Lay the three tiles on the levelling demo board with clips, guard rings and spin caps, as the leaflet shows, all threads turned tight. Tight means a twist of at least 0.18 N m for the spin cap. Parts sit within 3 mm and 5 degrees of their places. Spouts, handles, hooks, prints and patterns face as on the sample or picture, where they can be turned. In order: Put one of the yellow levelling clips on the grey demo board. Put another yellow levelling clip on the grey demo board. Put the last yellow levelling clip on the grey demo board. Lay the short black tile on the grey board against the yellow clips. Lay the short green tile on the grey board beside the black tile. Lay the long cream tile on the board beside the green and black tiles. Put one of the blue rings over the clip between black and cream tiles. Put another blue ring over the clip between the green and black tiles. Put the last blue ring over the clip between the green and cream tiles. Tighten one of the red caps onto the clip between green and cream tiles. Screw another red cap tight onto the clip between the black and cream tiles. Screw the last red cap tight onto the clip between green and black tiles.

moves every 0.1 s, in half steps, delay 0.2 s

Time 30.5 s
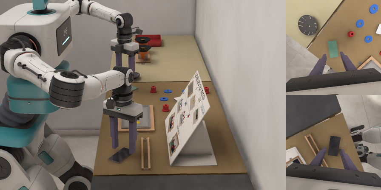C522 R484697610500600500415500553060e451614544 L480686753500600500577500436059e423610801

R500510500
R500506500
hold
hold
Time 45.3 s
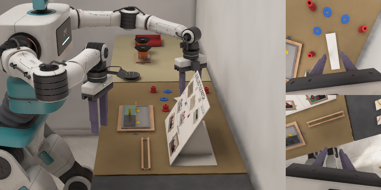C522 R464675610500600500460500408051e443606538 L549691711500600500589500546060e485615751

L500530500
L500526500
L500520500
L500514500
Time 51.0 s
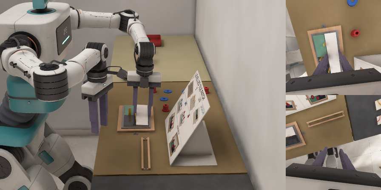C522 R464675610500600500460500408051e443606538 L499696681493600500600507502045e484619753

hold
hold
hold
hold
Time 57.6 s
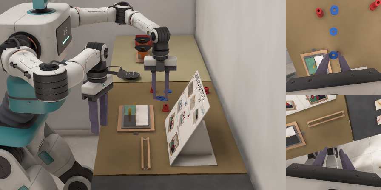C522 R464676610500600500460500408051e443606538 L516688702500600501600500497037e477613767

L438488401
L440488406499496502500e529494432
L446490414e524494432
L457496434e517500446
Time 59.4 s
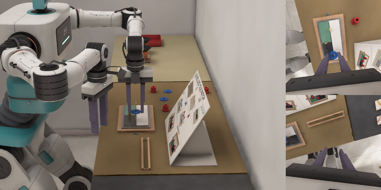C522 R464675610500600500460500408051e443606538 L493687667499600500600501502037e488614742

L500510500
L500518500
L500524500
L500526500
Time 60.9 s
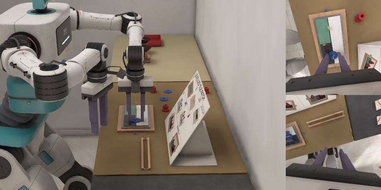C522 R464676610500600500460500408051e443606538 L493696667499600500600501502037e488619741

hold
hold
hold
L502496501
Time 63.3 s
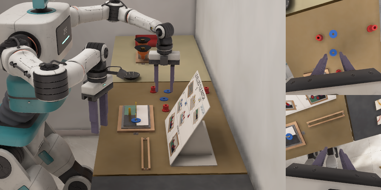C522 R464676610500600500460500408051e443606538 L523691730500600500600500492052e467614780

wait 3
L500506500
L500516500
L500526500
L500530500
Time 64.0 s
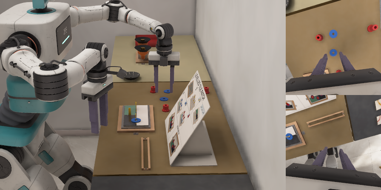C522 R464675610500600500460500408051e443606538 L522692730500600500600500492052e467614780

L500528500
L500522500
L500516500
L500512500500502500500
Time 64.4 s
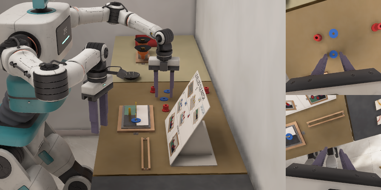C522 R464675610500600500460500408051e443606538 L522698730500600500600500492052e467616779

hold
hold
L501500498500500500480
hold
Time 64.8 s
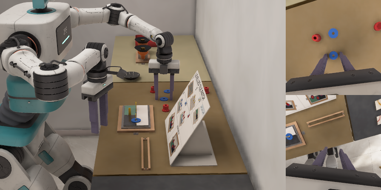C522 R464675610500600500460500408051e443606538 L522701730500600500600500491052e467617779

L500500500
hold
hold
hold
L500500500500500500494
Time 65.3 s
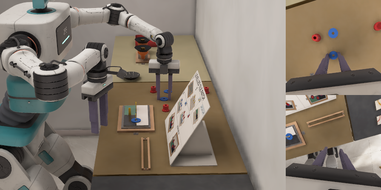C522 R464676610500600500460500408051e443606538 L522701730500600500600500491036e468617778

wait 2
L500490500
L498476499
L495458491
L486446480500498500500
L467452453499496502500
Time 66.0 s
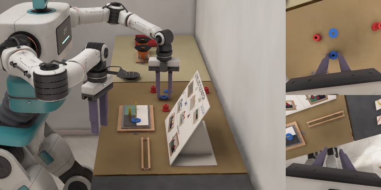C522 R464675610500600500460500408051e443606538 L522697730500600500600500491036e467616779

L449468428499496502500
L441478415500496500500e521490478
L438480411500494500500e525488473
L436482412499494502500
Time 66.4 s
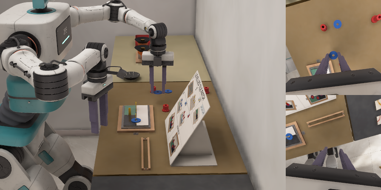C522 R464676610500600500460500408051e443606538 L514688718500600500600500494036e468614778

L436482412499494502500
L438482411500494500500
L440482412500494500500
L444486418
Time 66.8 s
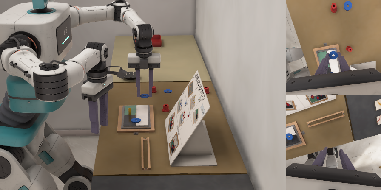C522 R464675610500600500460500408051e443606538 L500684698500600501600500498036e475612771

L450492431499496502500
L466510455
L483526476
L495524491
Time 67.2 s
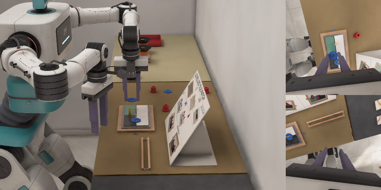C522 R464676610500600500460500408051e443606538 L488681682500600501600500501036e483612757

L500514500
L502506501498500499500
hold
hold
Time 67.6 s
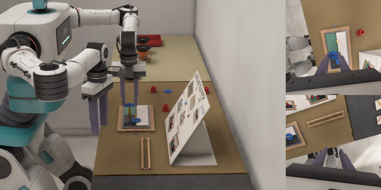C522 R464675610500600500460500408051e443606538 L487686680500600500600500502036e484614755

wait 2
L498504499
L498510499
L498512499
L500512500
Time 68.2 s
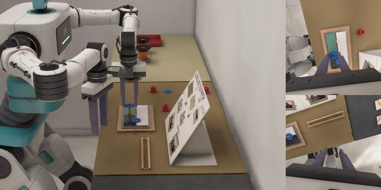C522 R464676610500600500460500408051e443606538 L487686680500600500600500502036e483615755

L500516500
L500520500
L500526500e500506500
L500530500
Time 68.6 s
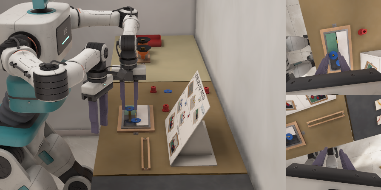C522 R464675610500600500460500408051e443606538 L487689680500600500600500502036e483616755

L500524500
L500516500
hold
hold
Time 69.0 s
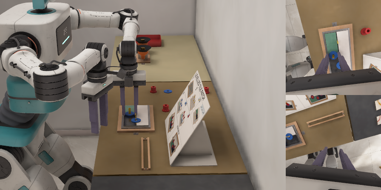C522 R464675610500600500460500408051e443606538 L487695680500600500600500502036e483618755

hold
L500500500500498500510
L500500500500498500508
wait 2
L500494500
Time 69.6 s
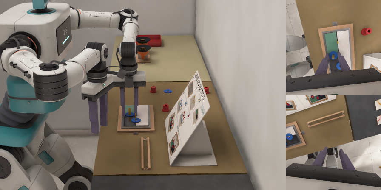C522 R464675610500600500460500408051e443606538 L487696680500600500600500503045e483619755

L500482500
L503468510500502500508
L509456527
L517462554
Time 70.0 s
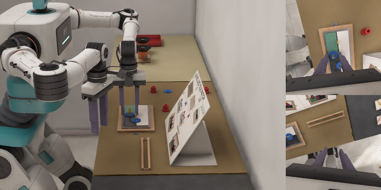C522 R464676610500600500460500408051e443606538 L487694680500600500600500502044e483618755

L529484584500504500500
L536500606
L535504613502504501500
L536504611502506501500
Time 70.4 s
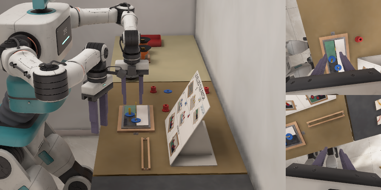C522 R464676610500600500460500408051e443606538 L491687691500600500600500500052e478614766

L536504611502506501500
L541504610500504500500e440488554
L548504607500504500500
L559504601503504499500
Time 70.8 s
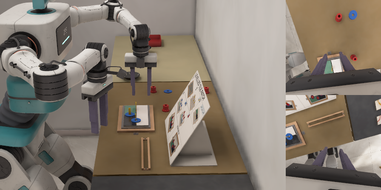C522 R464676610500600500460500408051e442606538 L499688716500600500600500497052e464613782

L569504592503504499500
L576502581500504500500
L579502572500504500500
L568506557
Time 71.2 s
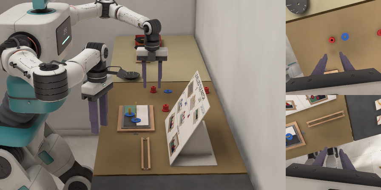C522 R464675610500600500460500408051e443606538 L512689738500600500600500494052e456612788

L549510539503502499500
L531510521
L513510510
L502508501
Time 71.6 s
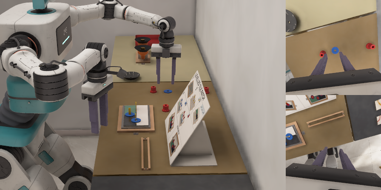C522 R464675610500600500460500408051e443606538 L526690751499600499600501492052e460613785

hold
L500502500
hold
L500500500
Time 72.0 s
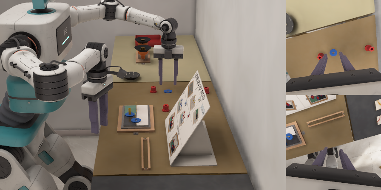C522 R464675610500600500460500408051e443606538 L528692752500600500600500492052e461613785

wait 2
L500508500
L500516500
L500526500
L500530500
L500528500
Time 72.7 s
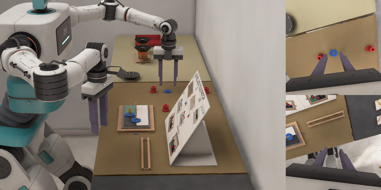C522 R464676610500600500460500408051e443606538 L528693752500600500600500492052e461614785

L500520500
L500514500
L500512500
hold
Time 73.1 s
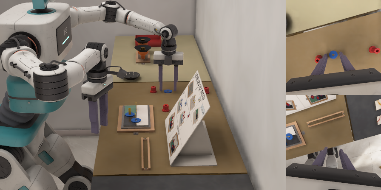C522 R464676610500600500460500408051e443606538 L528699752500600500600500492052e462616784

hold
L500500500500500500480
hold
hold
hold
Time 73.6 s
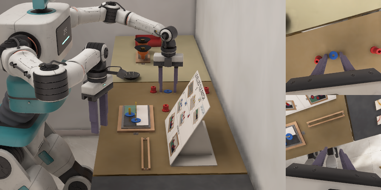C522 R464676610500600500460500408051e443606538 L528701752500600500600500492052e462617784

hold
hold
L501500498498500499494
hold
hold
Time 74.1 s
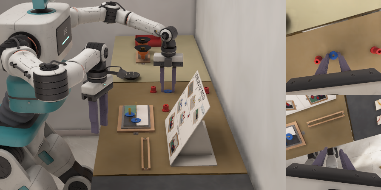C522 R464676610500600500460500408051e443606538 L528701752500600500600500492036e462617784

L499490502
L498478499
L489468483
L478464463502498501500e496480505
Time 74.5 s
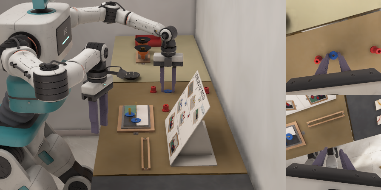C522 R464676610500600500460500408051e443606538 L528700752500600500600500492036e461616784

L463470436502496501500
L451478416500496500500
L444484407500496500500
L443484405499496502500
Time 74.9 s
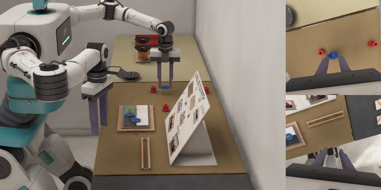C522 R464676610500600500460500408051e443606538 L523693744500600500600500493036e461613785

L445482405499496502500
L445482405499494502500
L445484405497494501500e535490466
L444484407499496502500e539492460
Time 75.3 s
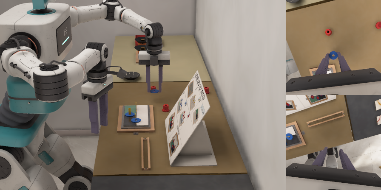C522 R464675610500600500460500408051e443606538 L510689724500600501600500496036e464613782

L448484413500496500500
L455486422500496500500
L467492442497496501500
L476502463
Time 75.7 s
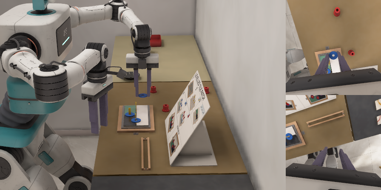C522 R464676610500600500460500408051e443607538 L498686703500600501600500500036e473612773

L486508480
L496508494
hold
L502502501
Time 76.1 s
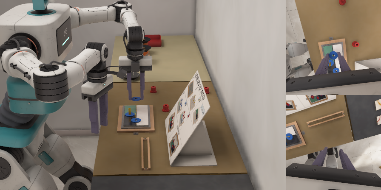C522 R464675610500600500460500408051e443606538 L493685694500600500600500502036e477612767

hold
hold
hold
L500506500
L500510500
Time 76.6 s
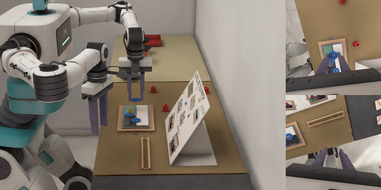C522 R464676610500600500460500408051e443607538 L493686694500600500600500502036e477613767

L500512500
L501512498
L500516500
L500520500
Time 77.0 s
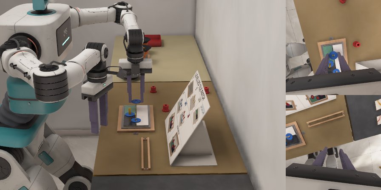C522 R464676610500600500460500408051e443607538 L493688694500600500600500502036e477613767

L500526500
L498530499
L498524499
L500514500
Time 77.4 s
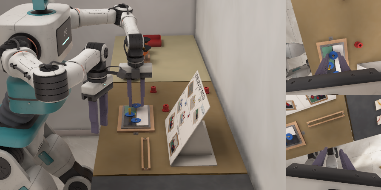C522 R464676610500600500460500408051e443607538 L493693694500600500600500502036e477616767

L500508500
hold
hold
L500502500500500500510
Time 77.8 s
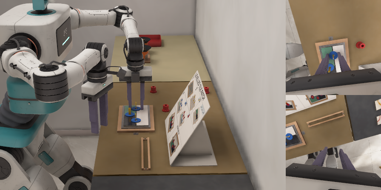C522 R464675610500600500460500408051e443607538 L493696694500600500600500502036e477618767

L500500500500500500508
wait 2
L500494500
L500482500
L501468509500492500492
